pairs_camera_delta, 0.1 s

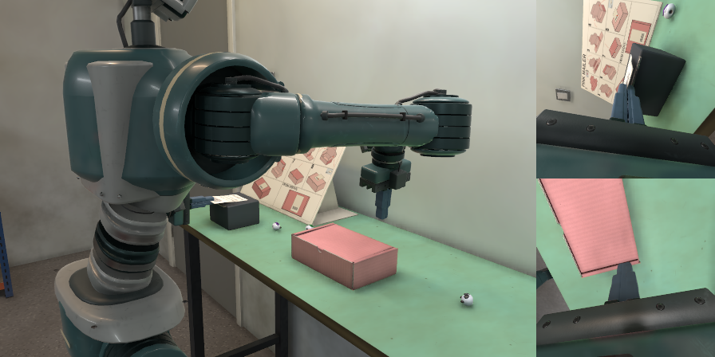R 257 77 1099, 1 91 41, 82 -24 52, 0. L -174 65 1438, 83 -10 55, -3 98 22, 0. Base. Camera 504, -1 -97 -25

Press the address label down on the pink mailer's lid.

R: position x=+0 y=+0 z=+0 rotation rx=+0.0 ry=+0.1 rz=+0.0 grip=+2 | L: position x=-2 y=-17 z=-7 rotation rx=-1.0 ry=-0.5 rz=+2.0 grip=+1 | base forward=+0 left=+0 turn_left=+0.0
